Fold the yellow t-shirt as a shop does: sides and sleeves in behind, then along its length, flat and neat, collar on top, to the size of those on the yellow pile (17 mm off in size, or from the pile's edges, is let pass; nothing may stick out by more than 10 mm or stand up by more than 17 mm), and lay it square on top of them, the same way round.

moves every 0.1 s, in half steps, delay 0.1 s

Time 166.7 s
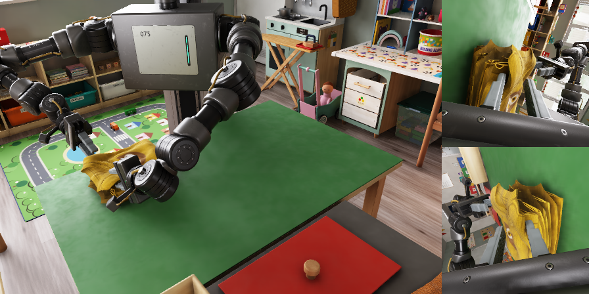C532 R400638468565543437470590530033e300589538 L422638440434540564471408528032e505585459

hold
L498500501501500502500
R501500497497498499500 L498500504
R502500496
R502502496 L498500504
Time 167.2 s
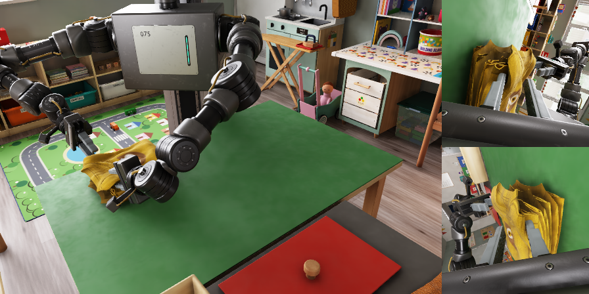C532 R401638468565542437470591529033e300589538 L422638441434539564472408527032e505585459

R502504499 L499502503
R499506503500500500492 L501506502500500500493
R498508504 L503508498
R498508504500500500488 L502508496500500500487
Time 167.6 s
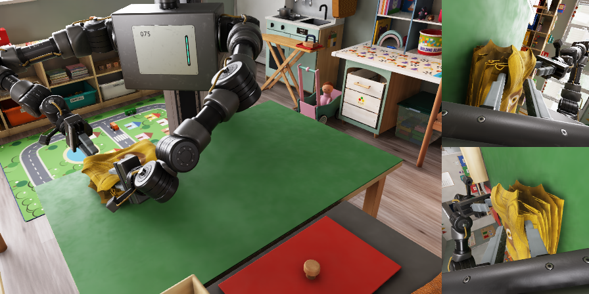C532 R401639468565542437470591529026e301590538 L422638441434539564472408527028e505585459

R497508502 L501506497
R499508503500500500494 L502508499500500500494
R498508504 L503508498
R498508504 L503508498
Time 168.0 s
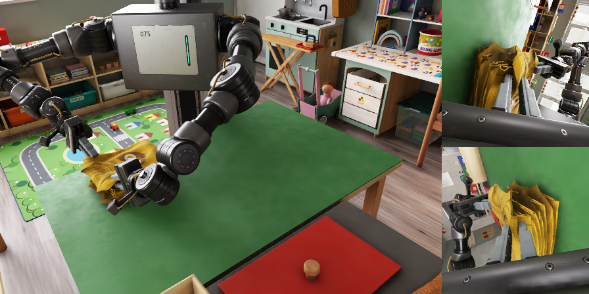C532 R400640468565542437470591529013e300591539 L422640440434539564472408527013e504587460

hold
hold
hold
R500500500500500500493 L500500500500500500494
R500500500500500500493 L500500500500500500494
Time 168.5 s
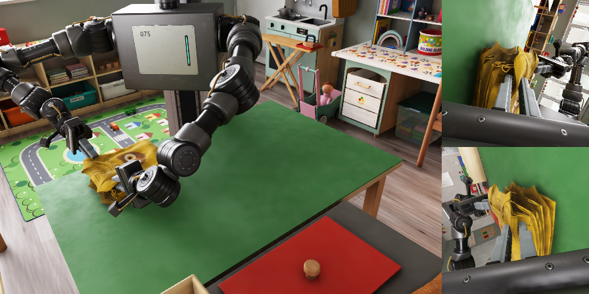C532 R400641469565542437470591529013e300591539 L423641440434539564472408527013e504587460

R500500500500500500495 L500500500500500500494
hold
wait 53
R500498500 L502498499
R501494502e501490495 L502494499
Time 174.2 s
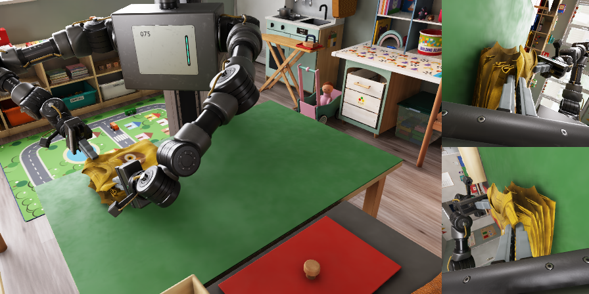C532 R400641469565542437470591529004e300591539 L423641440434539564472408527005e504587460

R503492501 L503492498
R503492501 L504492500
R502494499 L504492500
R500492500 L504492500
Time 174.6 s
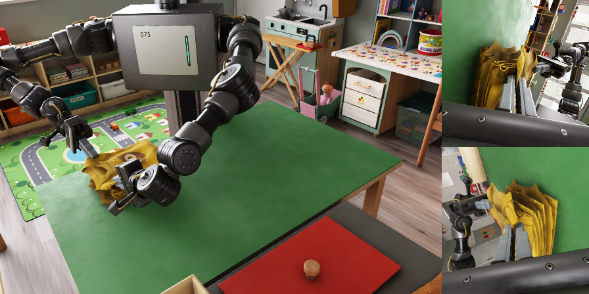C532 R400640469565542437470591529004e300590539 L423640440434539564472408527005e504587460

R501492502 L505492501
R504492502501502502500 L508492502
R504494502 L508494502
R505494501 L508496502
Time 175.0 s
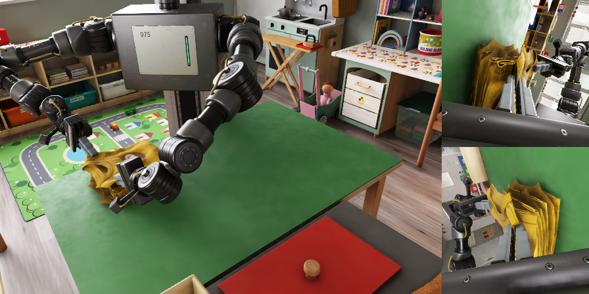C532 R400639469565542437470591529004e300589539 L424638440434539564472408527005e506585459

R504496502 L506498503
R504498502 L505498504
R504500502
hold
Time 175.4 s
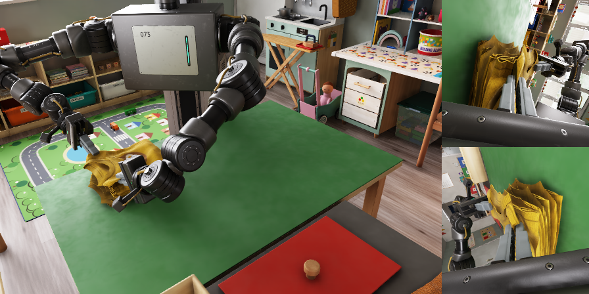C532 R401638469565543437469590530004e300589538 L425638441434539564472408527005e508584459

hold
hold
L501502502
R500504500499500498500 L501506502
R500508500 L503510501
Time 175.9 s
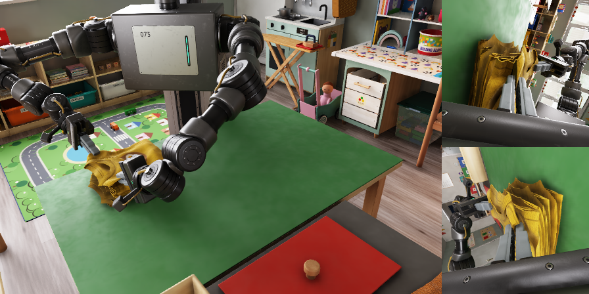C532 R401638469565543437469590530004e301589538 L426638441434539564472408527005e508584459

R500510500 L501510502
R500508500 L501510502
R500506500
R501500497 L499500503
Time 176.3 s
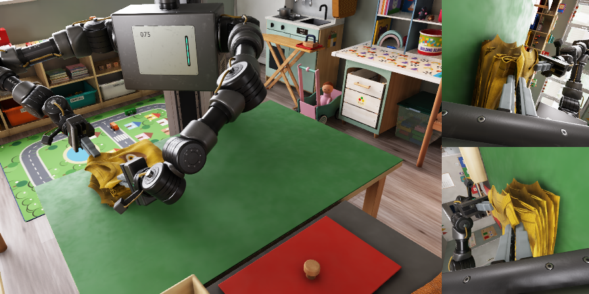C532 R401640469565542437470591529004e301590538 L426640441434539564472408527005e508585459

R502494496500500500510 L498494504500500500509
R502490496 L498490504
R503490498500498500520 L498488504500500500518
R503492498
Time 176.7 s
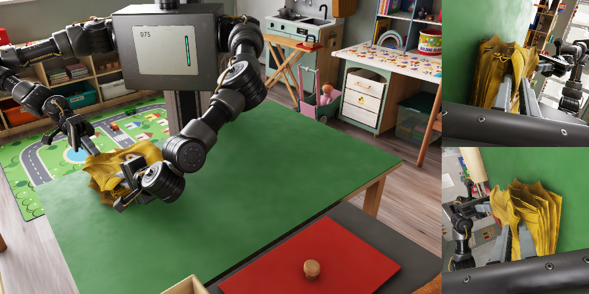C532 R402639469565542437470591529020e301590537 L425639442434539564472408527021e509585459

R502496499500500500500 L500496500
R498498504 L502500496
R495500507 L506500494
R491500512 L510500490
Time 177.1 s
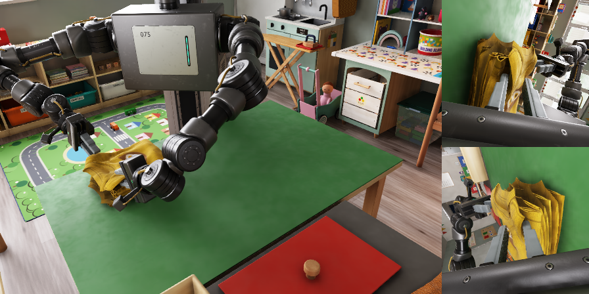C532 R402638469565542437470591529024e301589537 L426638441434539564472408527024e509584459

R488500516 L513500486
R483498519 L514500480
R481498520 L516498479
R480496521 L516496479
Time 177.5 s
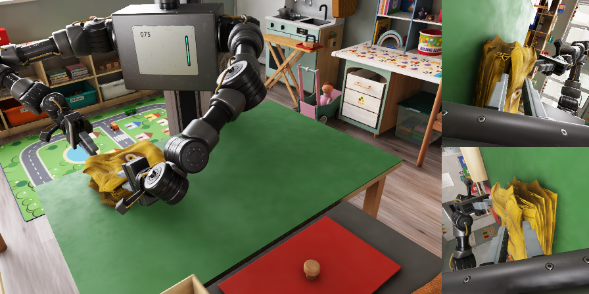C532 R399638472565542437470591529024e299589541 L428638438434539564472408527024e508585459

R483496519 L513494483
R486496515 L512496484
R490496510 L507496489
R494498506
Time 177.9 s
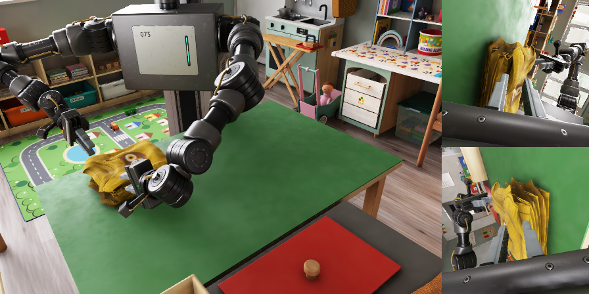C532 R396637475565542437470591529024e297588547 L431637435434539564472408527024e507586459

L502500499
hold
L502500499
hold
hold
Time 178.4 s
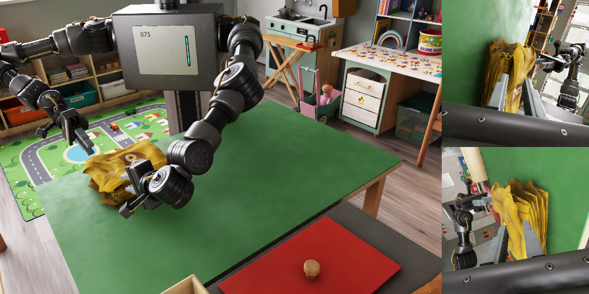C532 R395637476565542437470591529024e297588548 L431637434434539564472408527024e506586459

R500496500 L498498501
R501494497 L497494502
R500490496 L496492500
R500490496 L494490501
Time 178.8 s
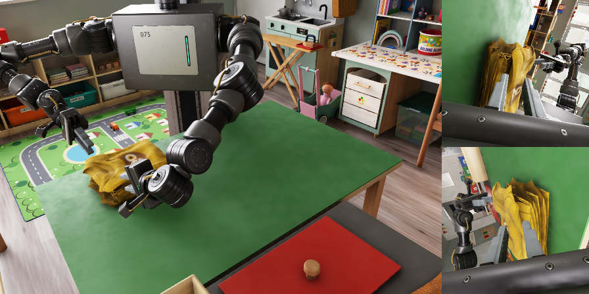C532 R395636475565542437470591529024e297588548 L431636434434539564472408527024e506586459

R501488495 L492488502
R503486494 L492486502
R502484492 L489486501
R503486489 L488486502
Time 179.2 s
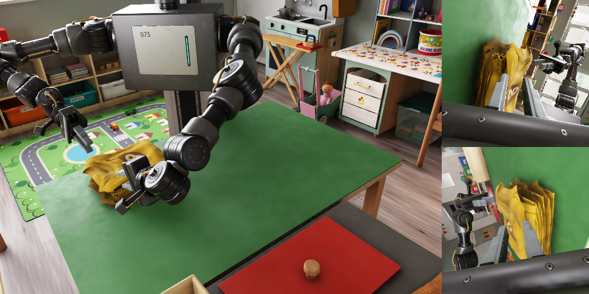C532 R395634474565542437470591529024e297587548 L429634435434539564472408527024e506584459

R504490486 L485488506
R503492485 L485490506
R503492482 L483494507
R505492481 L481494506
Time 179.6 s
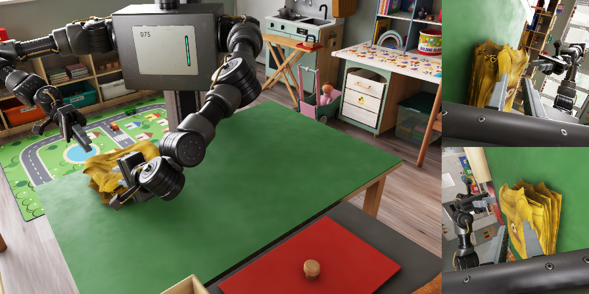C532 R396632471565542437470591529024e297585546 L426632436434539564472408527024e505583459

R507494480 L479494507
R506496478 L478496510
R506498478e509490476 L479496512
R508498477e508492477 L478496510
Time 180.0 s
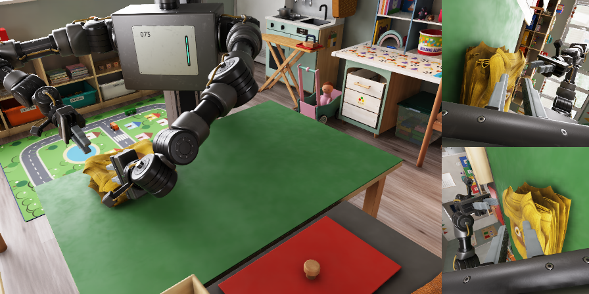C532 R397631467565542437470591529024e298585542 L422631437434539564472408527024e503582459

R508496477e511492475 L478496510
R508500477e509500479 L479500512
R508500477 L479500512
R510502478 L479502512
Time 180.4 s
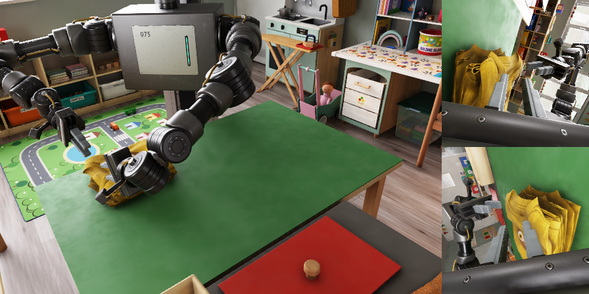C532 R399631463565542437470591529024e300583537 L418631439434539564472408527024e501582460

R509504479 L479504512
R508508482 L480508514
R505512485 L485510511
R505516493 L492514507
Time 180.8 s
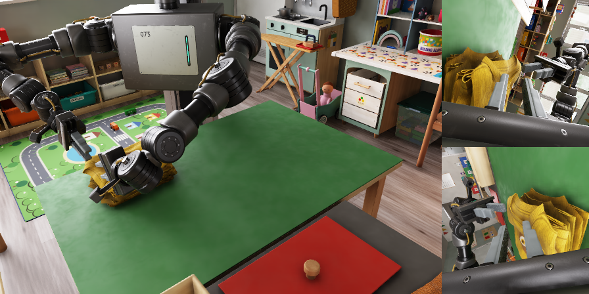C532 R400632459565542437470591529024e302584533 L414632442434539564472408527024e499583460

R505518497 L498518504
R504520500 L500522504
R506518506 L506520506
R510514510 L509514508
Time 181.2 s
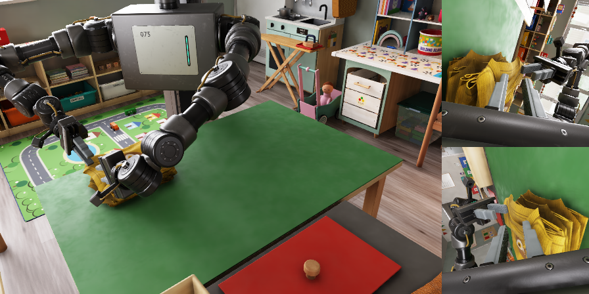C532 R401636458565542437470591529024e303586532 L413635443434539564472408527024e498585460

R512506514 L515508510
R515504514 L517504513
R512502514 L518500511
R513500511 L514500508
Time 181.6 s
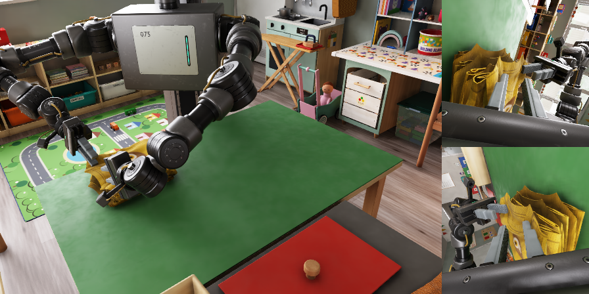C532 R403637460565542437470591529024e304588531 L416637445434539564472408527024e502585460

R509500508 L511500507
R509500508 L509500508
R507500508 L507498505
R506498506 L506498503
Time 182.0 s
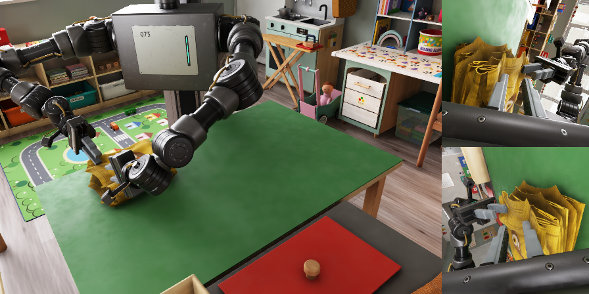C532 R405637462565542437470591529024e304589531 L418637447434539564472408527024e506584459

hold
R503500501
L501500502
hold
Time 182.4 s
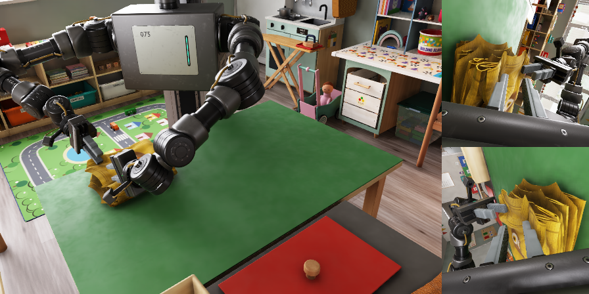C532 R406637463565542437470591529024e304590531 L419637447434539564472408527024e507584459

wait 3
R500496500 L500496500
R500492500 L500492500
R500486500 L502488499
R499484503499498503500 L502484499499498498500
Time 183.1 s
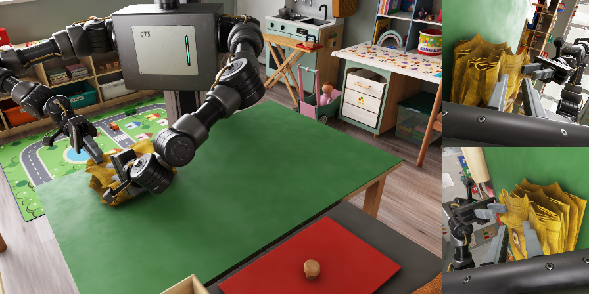C532 R406637463565542437470591529024e304589531 L419636447434539564472408527024e508583459

R499480503497496506500 L502482499501496495500
R500480500497492511500 L502480499503492489500
R500482500496488514500 L502482499505490485500
R500484500495486515489e504466491 L502484499504488484489
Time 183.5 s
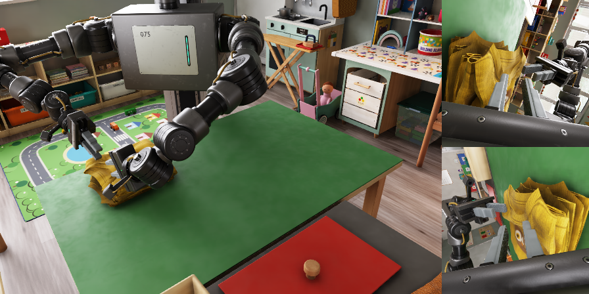C532 R406633463565543438466590527024e304586531 L419633447434541563468409525024e509580459

R499488503495486515500e499466494 L502490499506486483500
R497490502494486517500 L501488497507486480500
R495492503493484520500 L502490496509484479500
R496490500493482520500 L501490497508484477500
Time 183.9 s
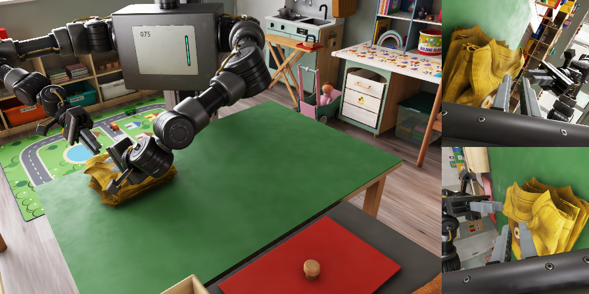C532 R405631463566548443454587520013e304579529 L419631446433546558455413518013e511575459

R496492500493482520500 L501494495508482477500
R496494500491482521500 L501494497508482477500
R496498500491482521500 L501496497509482476500
R498498501491480524500 L501498497508482474500
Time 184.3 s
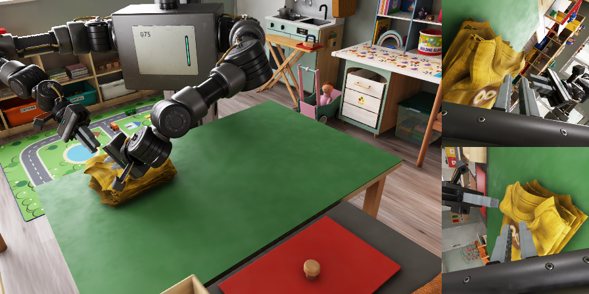C532 R404629463566555448441580509013e305574528 L419629446434553553441420507013e512571459

R500500500491478524500 L500500500507480473500
R500500500491478524500 L500500500509480472500
R499502498491480524500 L500498500510480473500
R500500500491480524500 L498500501510480473500
